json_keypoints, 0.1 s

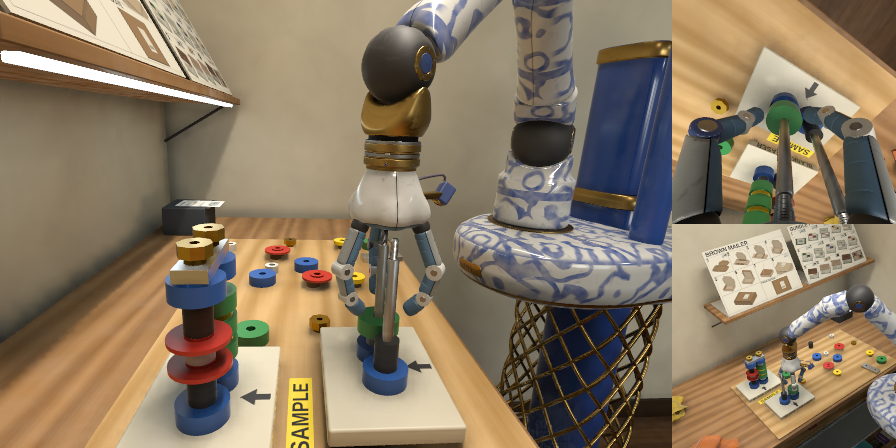R 507 220 107, 0 0 -100, 28 96 0, 52, tips 0 -34 146, 29 17 147, -30 17 146. Base. Camera 713 600 300, -35 -91 -25, -94 35 4
{"arm": {"points": [506.4, 220.1, 227.0, 496.4, 185.2, 107.1, 516.6, 254.8, 107.0], "thumb": [0.0, -34.3, 146.3], "index": [29.5, 16.9, 146.5], "middle": [-29.7, 17.3, 146.5]}, "base": [0.0, 0.0, 0.000]}

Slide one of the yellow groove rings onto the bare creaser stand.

{"arm": {"points": [506.5, 220.3, 236.7, 496.1, 184.0, 116.8, 517.1, 256.3, 116.7], "thumb": [0.0, -36.3, 146.3], "index": [31.5, 17.9, 146.5], "middle": [-31.7, 18.3, 146.5]}, "base": [0.0, 0.2, 0.000]}
